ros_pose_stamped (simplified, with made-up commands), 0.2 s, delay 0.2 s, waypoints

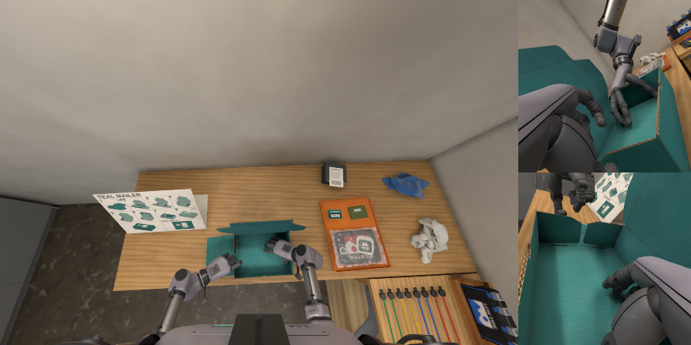R 142 -81 818, -23 24 -94, 55 83 8, 96, tips 15 -15 121, 26 105 125, 5 106 125, -16 107 122, -40 102 103. L 114 114 876, 23 -47 -85, -42 74 -53, 29, tips 16 -16 108, 24 -76 110, 5 -44 74, -11 -40 66, -27 -38 59. Base. Head 0 69. Camera 216 0 1793, 36 0 -93, 0 -100 0
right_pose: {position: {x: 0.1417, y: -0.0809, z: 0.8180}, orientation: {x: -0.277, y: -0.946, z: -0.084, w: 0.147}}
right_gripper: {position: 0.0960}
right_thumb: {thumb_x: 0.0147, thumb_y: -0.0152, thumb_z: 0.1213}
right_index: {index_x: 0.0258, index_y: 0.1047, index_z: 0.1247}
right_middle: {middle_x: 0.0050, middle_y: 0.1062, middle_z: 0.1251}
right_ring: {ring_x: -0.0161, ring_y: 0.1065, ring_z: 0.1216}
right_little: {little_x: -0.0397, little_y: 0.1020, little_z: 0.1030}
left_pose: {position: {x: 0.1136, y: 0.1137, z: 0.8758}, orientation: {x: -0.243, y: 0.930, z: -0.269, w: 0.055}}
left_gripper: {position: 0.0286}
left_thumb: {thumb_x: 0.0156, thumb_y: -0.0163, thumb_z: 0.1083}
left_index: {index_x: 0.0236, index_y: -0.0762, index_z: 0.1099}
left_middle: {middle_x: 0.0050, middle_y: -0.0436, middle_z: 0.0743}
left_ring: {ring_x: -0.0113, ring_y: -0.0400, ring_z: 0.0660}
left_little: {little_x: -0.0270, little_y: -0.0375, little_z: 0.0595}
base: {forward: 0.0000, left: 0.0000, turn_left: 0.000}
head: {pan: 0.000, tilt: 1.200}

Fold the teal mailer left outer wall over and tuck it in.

right_pose: {position: {x: 0.1369, y: -0.0837, z: 0.8057}, orientation: {x: -0.274, y: -0.945, z: -0.082, w: 0.157}}
right_gripper: {position: 0.0915}
right_thumb: {thumb_x: 0.0056, thumb_y: -0.0053, thumb_z: 0.1223}
right_index: {index_x: 0.0264, index_y: 0.1061, index_z: 0.1245}
right_middle: {middle_x: 0.0050, middle_y: 0.1063, middle_z: 0.1250}
right_ring: {ring_x: -0.0141, ring_y: 0.0841, ring_z: 0.1257}
right_little: {little_x: -0.0395, little_y: 0.1020, little_z: 0.1030}
left_pose: {position: {x: 0.1132, y: 0.1136, z: 0.8758}, orientation: {x: -0.243, y: 0.930, z: -0.269, w: 0.056}}
left_gripper: {position: 0.0274}
left_thumb: {thumb_x: 0.0165, thumb_y: -0.0163, thumb_z: 0.1083}
left_index: {index_x: 0.0234, index_y: -0.0766, index_z: 0.1097}
left_middle: {middle_x: 0.0050, middle_y: -0.0436, middle_z: 0.0736}
left_ring: {ring_x: -0.0112, ring_y: -0.0400, ring_z: 0.0653}
left_little: {little_x: -0.0271, little_y: -0.0369, little_z: 0.0595}
head: {pan: -0.001, tilt: 1.200}
